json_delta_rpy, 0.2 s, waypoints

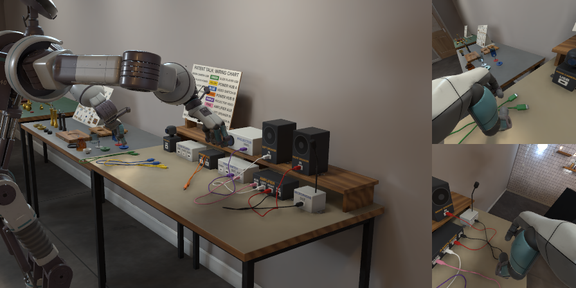R 579 -513 1037, 25 0 -97, -1 -100 0, 20, tips 24 30 133, 25 86 135, 9 54 93. L 591 317 865, 32 -10 -94, -31 -95 0, 13, tips 24 -34 134, 26 -82 135, 8 -54 93. Base. Camera -582 -2102 1571, 57 78 -26, 81 -59 0

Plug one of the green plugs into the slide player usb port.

{"right": {"position": {"x": -0.2, "y": 0.1, "z": -0.3}, "rotation": {"roll": -0.1, "pitch": -0.6, "yaw": -0.4}, "thumb": {"thumb_x": -0.1, "thumb_y": -0.1, "thumb_z": 0.0}, "index": {"index_x": 0.0, "index_y": -0.1, "index_z": 0.0}, "middle": {"middle_x": 0.0, "middle_y": -0.1, "middle_z": -0.6}}, "left": {"position": {"x": 23.7, "y": -4.8, "z": -34.0}, "rotation": {"roll": -0.8, "pitch": -1.3, "yaw": -8.5}, "thumb": {"thumb_x": -0.8, "thumb_y": 0.0, "thumb_z": -0.2}, "index": {"index_x": -0.2, "index_y": -0.1, "index_z": 0.0}, "middle": {"middle_x": 0.0, "middle_y": 0.0, "middle_z": 0.1}}, "base": {"forward": 0.0, "left": 0.4, "turn_left": 0.0}}
